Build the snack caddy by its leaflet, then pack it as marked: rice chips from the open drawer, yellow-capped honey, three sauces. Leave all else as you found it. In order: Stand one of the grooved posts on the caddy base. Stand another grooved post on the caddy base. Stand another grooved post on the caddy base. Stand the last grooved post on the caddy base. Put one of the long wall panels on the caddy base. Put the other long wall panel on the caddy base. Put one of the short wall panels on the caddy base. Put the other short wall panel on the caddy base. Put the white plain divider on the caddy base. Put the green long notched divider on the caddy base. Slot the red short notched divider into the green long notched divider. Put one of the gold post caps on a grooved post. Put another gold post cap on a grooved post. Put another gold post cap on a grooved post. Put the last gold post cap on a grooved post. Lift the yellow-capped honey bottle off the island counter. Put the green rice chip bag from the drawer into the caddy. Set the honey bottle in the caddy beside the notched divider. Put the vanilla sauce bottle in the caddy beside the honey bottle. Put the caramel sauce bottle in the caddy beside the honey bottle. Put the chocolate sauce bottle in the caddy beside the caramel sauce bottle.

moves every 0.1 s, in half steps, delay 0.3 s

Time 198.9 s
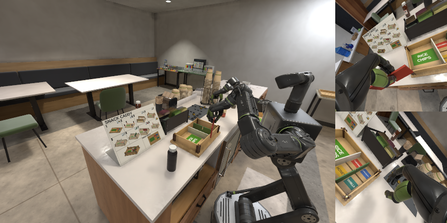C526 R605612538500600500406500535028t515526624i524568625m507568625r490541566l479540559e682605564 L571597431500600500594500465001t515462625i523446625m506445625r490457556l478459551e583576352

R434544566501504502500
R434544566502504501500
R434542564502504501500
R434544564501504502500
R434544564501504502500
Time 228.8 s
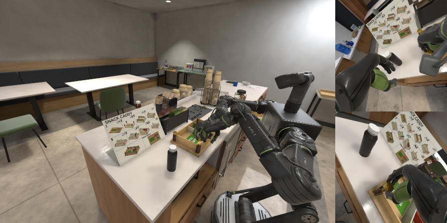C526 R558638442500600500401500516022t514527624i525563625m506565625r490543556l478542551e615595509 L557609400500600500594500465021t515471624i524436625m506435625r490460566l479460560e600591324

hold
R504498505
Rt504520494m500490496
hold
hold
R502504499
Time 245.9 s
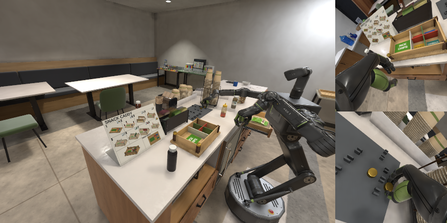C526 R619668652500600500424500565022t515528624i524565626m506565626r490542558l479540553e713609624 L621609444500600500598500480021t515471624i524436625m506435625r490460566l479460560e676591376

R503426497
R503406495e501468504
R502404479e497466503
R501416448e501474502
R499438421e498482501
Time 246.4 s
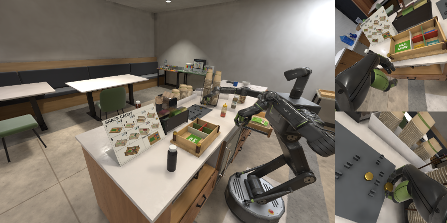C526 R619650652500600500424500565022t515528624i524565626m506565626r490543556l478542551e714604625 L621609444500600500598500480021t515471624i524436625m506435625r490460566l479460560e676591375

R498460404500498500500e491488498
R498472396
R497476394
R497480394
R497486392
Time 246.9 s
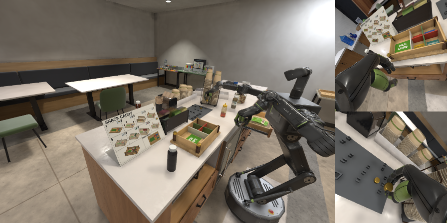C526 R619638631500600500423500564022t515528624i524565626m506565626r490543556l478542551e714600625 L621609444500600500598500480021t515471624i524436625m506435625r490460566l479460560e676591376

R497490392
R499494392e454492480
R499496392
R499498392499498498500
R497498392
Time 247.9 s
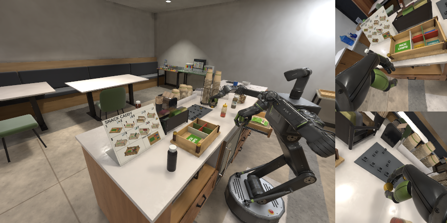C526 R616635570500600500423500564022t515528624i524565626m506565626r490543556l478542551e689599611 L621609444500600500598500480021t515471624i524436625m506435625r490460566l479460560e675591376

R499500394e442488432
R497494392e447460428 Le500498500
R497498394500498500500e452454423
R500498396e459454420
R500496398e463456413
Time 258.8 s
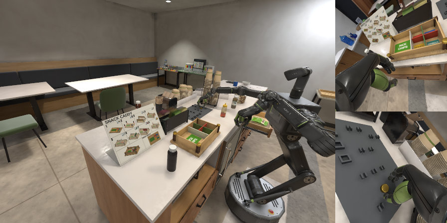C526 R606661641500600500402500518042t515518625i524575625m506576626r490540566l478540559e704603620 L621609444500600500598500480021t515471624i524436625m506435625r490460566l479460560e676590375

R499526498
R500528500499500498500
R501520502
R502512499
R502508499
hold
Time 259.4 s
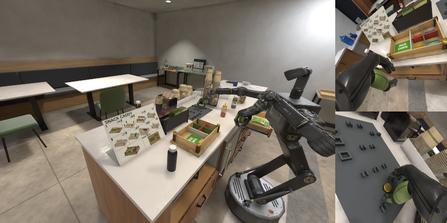C526 R606666642501600500402501518042t515518625i524575625m506576626r490540566l478540559e702606619 L621609444500600500598500480021t515471624i524436625m506435625r490460566l479460560e676590375

R501498498
hold
hold
Rt500506500i500495500m500495500
hold
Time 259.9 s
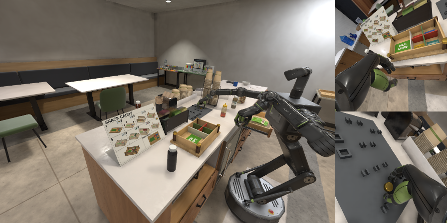C526 R606668642501600500402501518042t515518625i524575625m506576626r490540566l478540559e702607619 L621609444500600500598500480021t515471624i524436625m506435625r490460566l479460560e676590375

Rt500506500i500495500m500495500
Rt500505500i500495500m500494500
Rt500505500i500495500m500495500
Rt500505500i500495500m500494500
Rt500501500i500495500m500497500
Rt500508498i499497499m500496498r500500499
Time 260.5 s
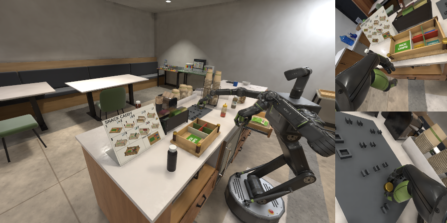C526 R606668642501600500402501518027t515526625i524568625m506568626r490540566l478540559e702607619 L621609444500600500598500480021t515471624i524436625m506435625r490460566l479460560e676590375

Rt501517495i499494498m500493497r500500497l501500498
Rt502524492i499491497m500491496
Rr500500497l501501497
Ri498489497m499489496r500500497
Rr500500497l500500498
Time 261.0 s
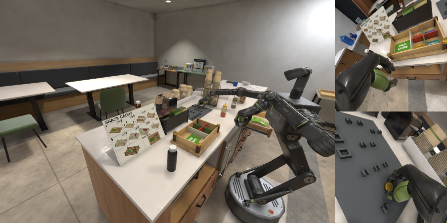C526 R606668642501600500402501518023t515529624i524566625m506566625r490540564l479540558e702607619 L621609444500600500598500480021t515471624i524436625m506435625r490460566l479460560e676590375

Rr500500497l500500498
hold
Rr500500497l500501498
hold
R502494499
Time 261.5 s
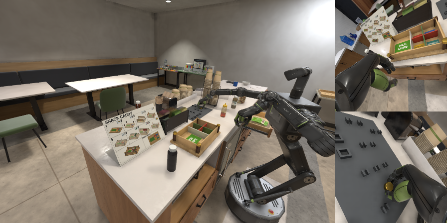C526 R606668642501600500402501518022t515529624i523566625m505565625r490540559l479541554e702607619 L621609444500600500598500480021t515471624i524436625m506435625r490460566l479460560e676590375

R502486499r500501498l500501498
R504464499e501480504
R503440497e502472506
R503418497r499501499l500500499e502466506
R502404491e501462504
R493406469
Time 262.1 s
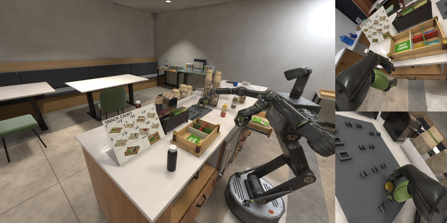C526 R606659641501600500402501518022t515529624i523566625m505565625r491541557l478542552e703603620 L621609444500600500598500480021t515471624i524436625m506435625r490460566l479460560e676590375

R485422442r500502499
R478444419
R472460406
R470474400
R472480400e465484479
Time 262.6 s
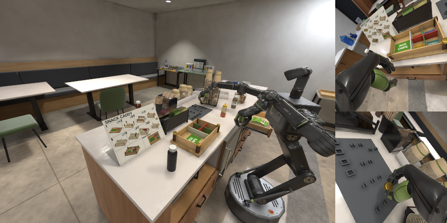C526 R602639628500600500402500518022t515529624i523566625m505565625r490543556l478542551e702594620 L621609444500600500598500480021t515471624i524436625m506435625r490460566l479460560e676590375

R472488400500498500500e463484476
R471490398e458488471
R471496398e454492466
R470496400e453492462
R470498400e454494458
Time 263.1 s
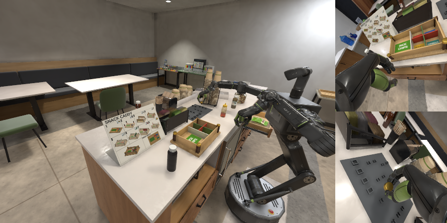C526 R593635600500600500401500517022t515529624i523566625m505565625r490543555l478542551e693591614 L621609444500600500598500480021t515471624i524436625m506435625r490460566l479460560e676590375

R471498398e450496452
R472498400e451498448
R472496400500498500500e448492440
R472498400
R470496400
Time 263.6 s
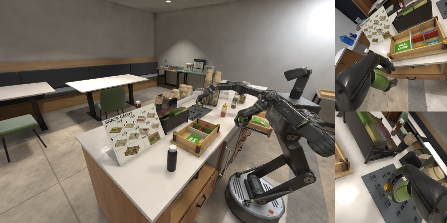C526 R584635573501600500401501517022t515529624i523566625m505565625r490543556l478542551e680589602 L621609444500600500598500480021t515471624i524436625m506435625r490460566l479460560e676590375

R473498404
R475500411
R480502429
R487506450
R495510476e491504476
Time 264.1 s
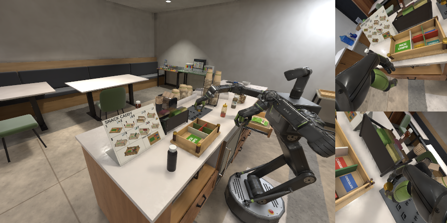C526 R577635549501600500401501516022t515529624i523566625m505565625r490543556l478542551e668588584 L621609443500600500598500480021t515471624i524436625m506435625r490460566l479460560e676591375

R501512496e498504492
R503506503t501521493i499488496m501490496e499504498
R503502503e499500496
hold
hold
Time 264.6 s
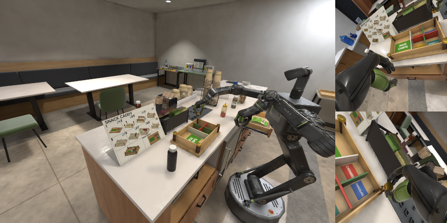C526 R575638542501600500401501516022t515529624i524566625m506565625r490543556l478542551e665589578 L621609444500600500598500480021t515471624i524436625m506435625r490460566l479460560e676590375

hold
hold
R503498503
R504498505
hold
hold
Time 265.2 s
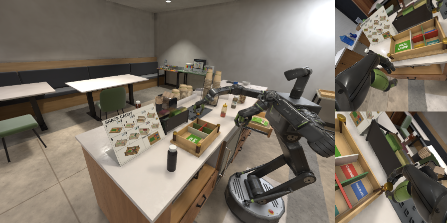C526 R575638542501600500401501516022t514529624i524565625m507565625r490543556l478542551e666589578 L621609443500600500598500480021t515471624i524436625m506435625r490460566l479460560e676590375

Rt503521493
hold
R505500503
R503506503
R503516503
R502524501t504522493
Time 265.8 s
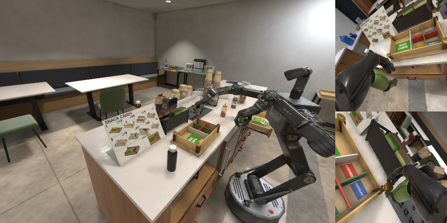C526 R575638542501600500401501516022t514529624i524565625m507565625r490543556l478542551e666589578 L621609443500600500598500480021t515471624i524436625m506435625r490460566l479460560e676590375

R502526501
R502522501
R504516501
R503510503
R503506503
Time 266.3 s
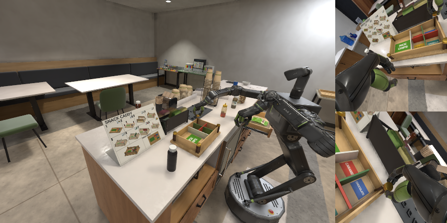C526 R575645542501600500401501516022t515528624i524566625m507565625r490543556l478542551e665592578 L621609443500600500598500480021t515471624i524436625m506435625r490460566l479460560e676590375

R502504501
R502502501
R502502501
R502502501
hold
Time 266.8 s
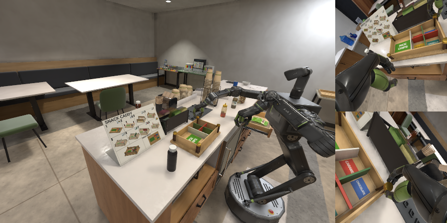C526 R575647542501600500401501516022t516528624i524566625m507565625r490543556l478542551e665594578 L621609443500600500598500480021t515471624i524436625m506435625r490460566l479460560e676590375

hold
hold
R504502501
R504504501
R503506503
R503506503
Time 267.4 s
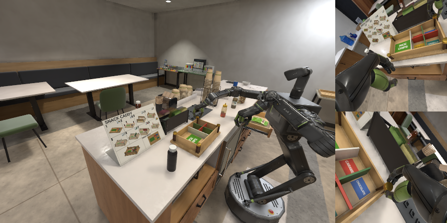C526 R575648542501600500401501516022t516528624i524566625m507565625r490543555l478542551e665594578 L621609443500600500598500480021t515471624i524436625m506435625r490460566l479460560e676590375

hold
hold
hold
Rt502511497i499494498m500495498 L502488501500492500500
Rt500501500i500499500m500499500 L503478503500482500500
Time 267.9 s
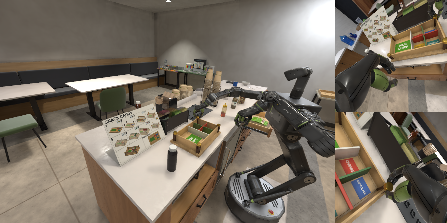C526 R575649542500600500401500516022t515528624i524566625m507565625r490543556l478542551e665595578 L621609443500600500598500480021t515471624i524436625m506435625r490460566l479460560e676590375

R502502501t500498500i500502500m500502500 L503468503500474500500
R502498501t500496500i500504500m500504500 L505464503500470500500
R502490501t500491500i500510500m500510500r500499502l500499501 L505462503499468502500
R505476503t500490499i499510500m500509500r500496503l500500503 L505464503499470502500
R509456503t500494500i499505500m500506500r500499505l500499504 L504472501500476500500
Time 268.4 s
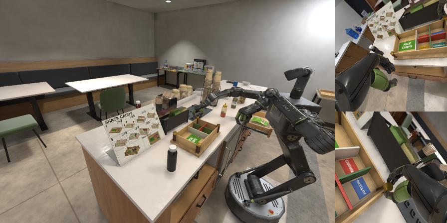C526 R575649542501600500401501516027t515526625i525568625m507567625r490543556l478542551e665595578 L621603443500600501600500498021t515471624i524436625m506435625r490460566l479460560e672587379

R517440509501502502500t500499500r500499504l501497504 L504480501500482500500e490480514
R543436525501506502500r500500507l501498505 L505486503500488500500e498478507
R569442540500510500500r500499505e536460564 L505490503500494500500e499484504
R585452552499514498500r500500504e547464573 L505494503e501492502
R592462554499514498500l500500502e554474574 Le499498502
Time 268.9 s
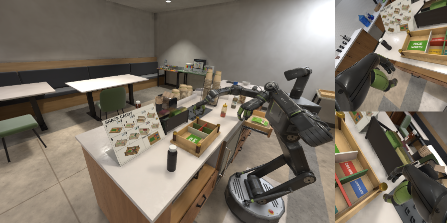C526 R581636545500600501402500519042t515518624i524576625m507576625r490540563l478539557e668589584 L621597443499600501598500519021t515471624i524436625m506435625r490460566l479460560e668582383

R593468553499514498500r500500501e557482571
R592466554499516498500e559482564
R592464554499516498500e564480560
R593466553499514498500
R593466553499514498500
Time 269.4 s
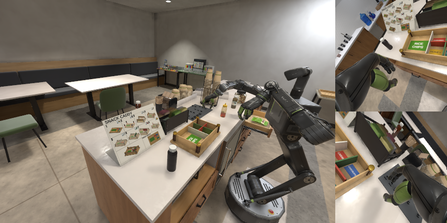C526 R602627558499600500405499531042t515519624i524575625m507576625r490540566l478539560e683581604 L622597444499600501598500520021t515471624i524436625m506435625r490460566l479460560e668581383

R594466555499516498500
R592466554499516498500
R592466554499514498500
R591466552499514498500
R586468549499514498500
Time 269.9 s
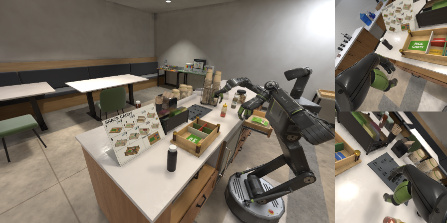C526 R627618573499600500410499544042t515519624i524575625m507576625r490540566l478539560e703579618 L622597444499600501598500519021t515471624i524436625m506435625r490460566l479460560e668581383

R570474539499512498500
R552480528499508498500
R533486519e531498507
R520492511501502498500
hold
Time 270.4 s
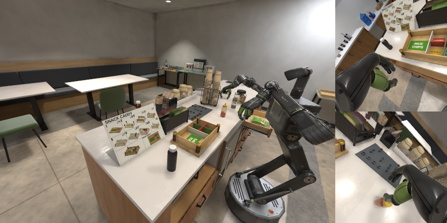C526 R648610585499600499416500554042t515519624i524575625m507576625r490540566l478539560e721581625 L622597444499600501598500519021t515471624i524436625m506435625r490460566l479460560e668581383

R504498501500502500500
hold
hold
hold
hold
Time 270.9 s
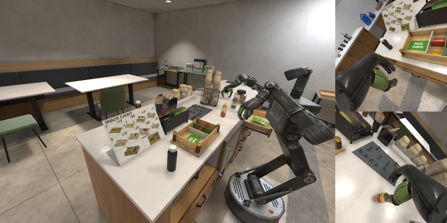C526 R649609586500600500417500555042t515519624i524575625m507576625r490540566l478539560e723580626 L622597444499600500598500519021t515471624i524436625m506435625r490460566l479460560e668581383

hold
R501498498 L501498498
L501498496
R501498498
L504498499
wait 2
L502498499 B500500495
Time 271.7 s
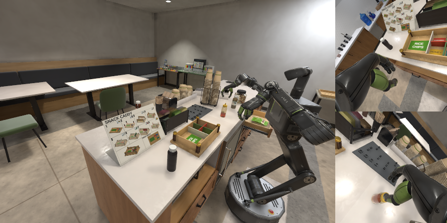C526 R649609586500600500417500555042t515519624i524575625m507576625r490540566l478539560e723580626 L622597443499600501598500519021t515471624i524436625m506435625r490460566l479460560e668581383

B500500487
B500500477
B500500468
B500500460
B500501452
B500501444
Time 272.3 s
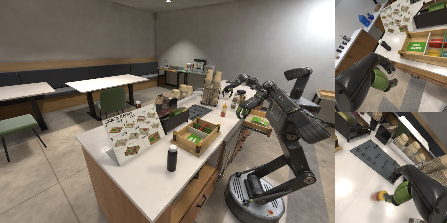C526 R654609590500600500419500559042t515519624i524575625m507576625r490540566l478539560e731580626 L619597449499600501599500515021t515471624i524436625m506435625r490460566l479460560e661581387

B501500437
B501500432
B500500428
B500501424
B500501421
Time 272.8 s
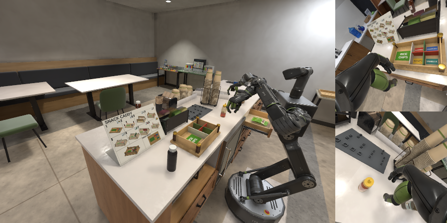C526 R678609607500600500435500576042t515519624i524575625m507576625r490540566l478539560e760580625 L612597478500600501600500491021t515471624i524436625m506435625r490460566l479460560e640581407

B500500419
B501500419
B501501420
B500501422
B500500425
